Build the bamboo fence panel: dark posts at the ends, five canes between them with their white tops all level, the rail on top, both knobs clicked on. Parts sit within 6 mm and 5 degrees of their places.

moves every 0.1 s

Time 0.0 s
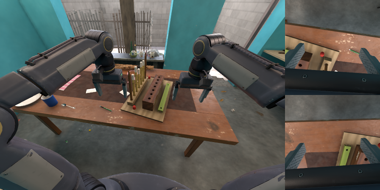C542 R553585333500600500401500510110e579538260 L467584339500600500400500510110e432537270 E506542

R500499499 L500499499
R500498499 L500498499
R500493499e500494500 L500493499e500494500
R500486499e500486500 L500486499e500486500
R500479499e500479500 L500479499e500479500
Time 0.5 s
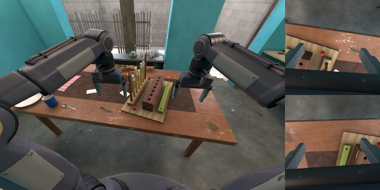C542 R553584333500600500401500510110e579539260 L467583339500600500400500510110e432538270 E506542

R500475499e500478501 L500475499e500478501
R500472499e500478501 L500472499e501478501
R500475499e500479501 L500475499e501478501
R500477499e500478500 L500477498e500478500
R500478499e500478500 L500478498e500478500
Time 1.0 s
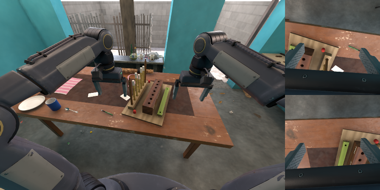C542 R553583333500600500401500510110e579539260 L467582339500600500401500510110e432539270 E506542

R500478499e500478500 L500478499e500478500
R500478499e500478500 L500478499e500479501
R500478499e500478500 L500478499e500478501
R500477498e500478500 L500477499e500478500
R500477498e500478500 L500477499e501478500
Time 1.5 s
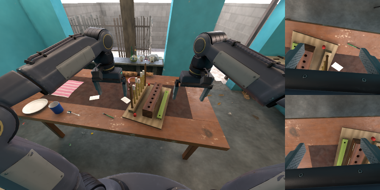C542 R554583333500600500401500510110e579539260 L467582339500600500400500510110e432539270 E506542

R500477499e500478500 L500477499e500478500
R500479499e500478501 L500479499e500478500
R500479499e500478500 L499479499e500478500
R500482499e500478500 L500481498e500478500
R500486499e500481499 L500486498e499481499
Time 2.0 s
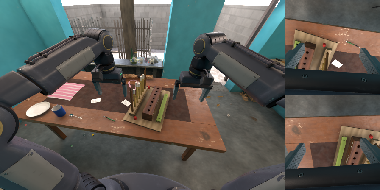C542 R553584333500600500401500510110e579539260 L467583339500600500401500510110e432538270 E506542

Re501490500 L500494499
hold
hold
hold
hold
B502501501
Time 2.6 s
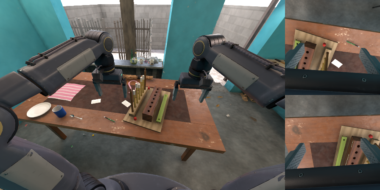C542 R554585333500600500401500510110e579538260 L467584339500600500400500510110e432537270 E506542

B508503504
B517508510
B527512516
B536517521
B544520525
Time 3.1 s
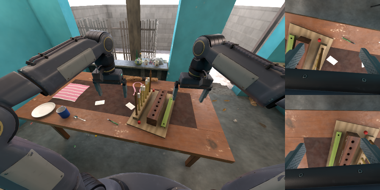C542 R553585333500600500401500510110e580538258 L467584339500600500400500510110e433537269 E506542

B551524529
B557527533
B561529536
B564531538
B566532539
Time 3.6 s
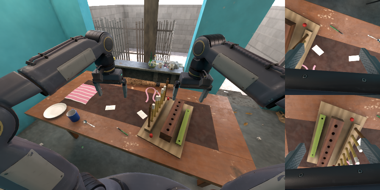C542 R553585333500600500401500510110e581538256 L467584339500600500400500510110e434537268 E506542

B565531538
B563530537
B558528534
B554526531
R499499498 B548522527
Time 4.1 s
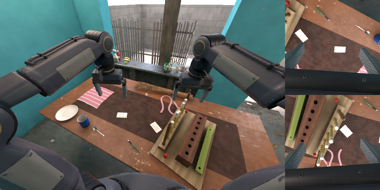C542 R554585333500600500401500510110e581538256 L467584339500600500400500510110e434537267 E506542

B540518523
B533515519
B522510513
B513506508
hold
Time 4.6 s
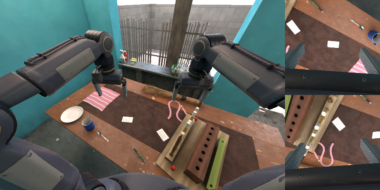C542 R553585332500600500401500510110e580538258 L467584338500600500400500510110e432537268 E506542

hold
hold
hold
hold
hold
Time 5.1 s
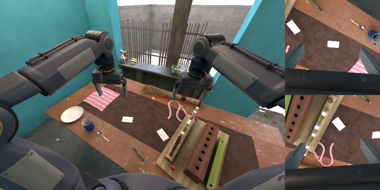C542 R553585333500600500401500510110e579538260 L467584339500600500400500510110e432537270 E506542

hold
hold
E494501
E473504
E441509
E406514
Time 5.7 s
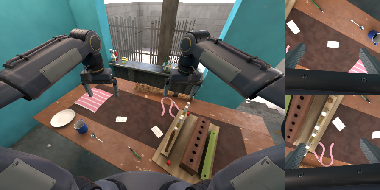C543 R539585339500600500400500497110e574538270 L453583334500600500400500497110e427537261 E498543

E378518
E362520
E361520
E375518
E403514
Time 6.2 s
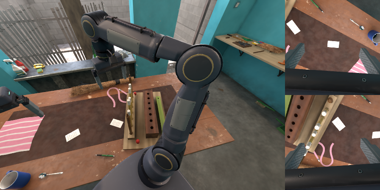C549 R461582339500600500424500435110e532535307 L397581281500600500424500435110e422535208 E460549

E439509
hold
hold
hold
hold
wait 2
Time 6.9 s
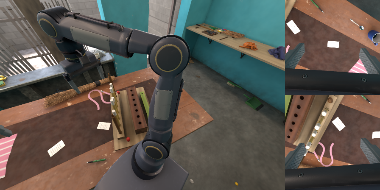C550 R445582331500600500434500424110e519535311 L390581264500600500435500424110e427534196 E451550

R507507503499502500500
R513516507498504499500
R522527512497506498500
R527534514497507498500
R531539516496508498500
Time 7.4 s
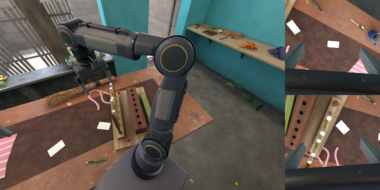C550 R451590335502600497430499429110e524535310 L390581264500600500435500424110e427534196 E451550

R531539517496508498500
R531541517496509497500
R530540516496509497500
R528541515496508497500
R528543515496509498500
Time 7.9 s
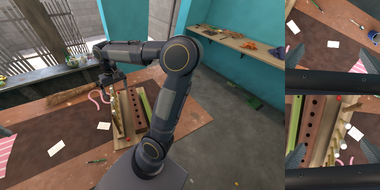C550 R467613345506599488419497441110e528535310 L390581264500600500435500424110e426534196 E451550

R526545514496509498500
R524545512497509497500
R521546511497508497500
R520547510496508498500
R519548510496508498500
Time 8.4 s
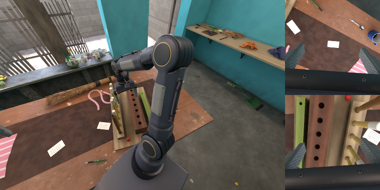C550 R479637351507598480411497455110e523538318 L390581264500600500435500424110e426534196 E451550

R520549510496509497500
R520548510497509497500
R519547510497509497500
R519546509497508498500
R517542509497507498500
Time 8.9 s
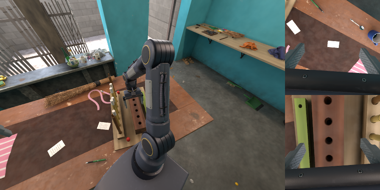C550 R489662357508596472405499469110e515547332 L390581264500600500435500424110e427534196 E451550

R513531506498506499500
R508521504498504499500
R504510502
hold
hold
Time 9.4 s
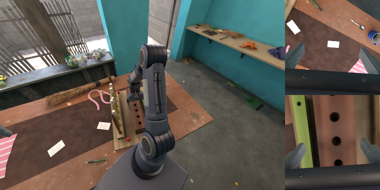C550 R492672359508594468403500475110e512553339 L390581264500600500435500424110e427534196 E451550

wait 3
R501498498
hold
hold
R500499499
hold
R500499501
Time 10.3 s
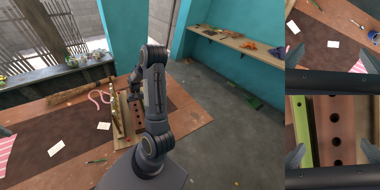C550 R492672358508594468403500475110e512553339 L390581264500600500435500424110e426534196 E451550

R498499509
R495500520
R491500534
R488500545
R486500551
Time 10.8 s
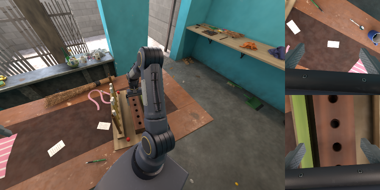C550 R489672372508594468403500475110e509559344 L390581264500600500435500424110e426534196 E451550

R486500551501500500500
R487499549
R488499545
R491500536
R494500524
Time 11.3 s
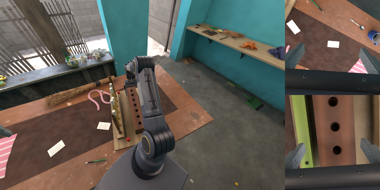C550 R483672395508594468403500475110e503574353 L390581264500600500435500424110e427534195 E451550

R497499511
hold
R500499499
hold
R500497499
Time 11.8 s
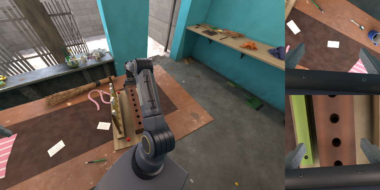C550 R482672399508595469403500475110e502576354 L390581264500600500435500424110e427534195 E451550

R499489499
R496478499501500500490
R488467500503500501500
R480459500505500501480
R474455500506500502500
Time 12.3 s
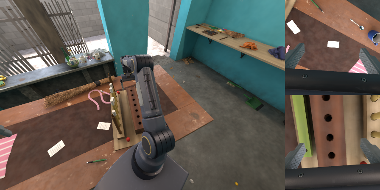C550 R477660399507596472403500475110e502570350 L390581264500600500435500424110e427534195 E451550

R472455500507500502470
R471453500507500502500
R471453500507500502486
R471454500507500502500
R470455501507500502490
